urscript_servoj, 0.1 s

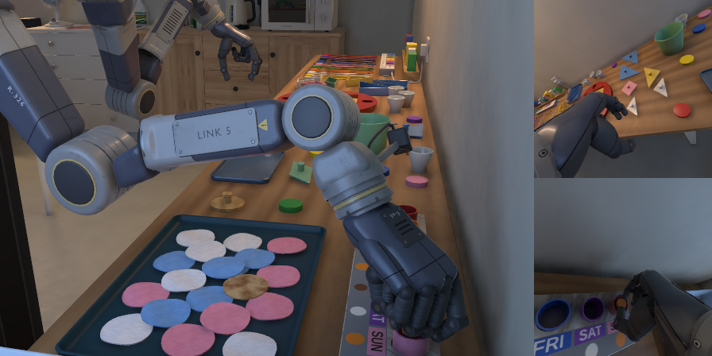R joints 4 45 6 59 -20 -70 27, 664 -319 39, 0 0 -100, 82 -57 0, 7, tips 18 31 107, 19 60 108, 7 44 66, -10 42 59, -22 41 53. L joints 96 32 -23 107 43 -105 -30, 261 552 142, 0 0 -100, -94 -34 0, 45, tips 16 -17 124, 24 -77 126, 6 -77 125, -10 -41 66, -21 -39 59. Torso joints 545. Base. Camera 621 -814 384, -19 92 -35, 98 21 -1
servoj([0.0691, 0.7787, 0.0961, 1.0264, -0.3558, -1.2166, 0.4729]) # right
rq_move(237) # right
set_thumb([0.018, 0.031, 0.107]) # right
set_index([0.019, 0.060, 0.108]) # right
set_middle([0.007, 0.044, 0.066]) # right
set_ring([-0.010, 0.042, 0.059]) # right
set_little([-0.022, 0.041, 0.053]) # right
servoj([1.6826, 0.5601, -0.3966, 1.8656, 0.7532, -1.8408, -0.5317]) # left
rq_move(136) # left
set_thumb([0.016, -0.017, 0.124]) # left
set_index([0.024, -0.077, 0.126]) # left
set_middle([0.006, -0.077, 0.125]) # left
set_ring([-0.010, -0.041, 0.066]) # left
set_little([-0.021, -0.039, 0.059]) # left
set_torso([0.545])
set_base([0.000, 0.000, 0.0000])

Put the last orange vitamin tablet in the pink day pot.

servoj([0.0710, 0.7835, 0.0957, 1.0093, -0.3568, -1.2053, 0.4754]) # right
rq_move(244) # right
set_index([0.018, 0.060, 0.107]) # right
set_middle([0.007, 0.044, 0.068]) # right
set_ring([-0.010, 0.042, 0.060]) # right
set_little([-0.021, 0.040, 0.054]) # right
servoj([1.6820, 0.5601, -0.3972, 1.8660, 0.7525, -1.8408, -0.5309]) # left
rq_move(137) # left
set_ring([-0.010, -0.041, 0.065]) # left
set_base([0.000, 0.000, 0.0001])
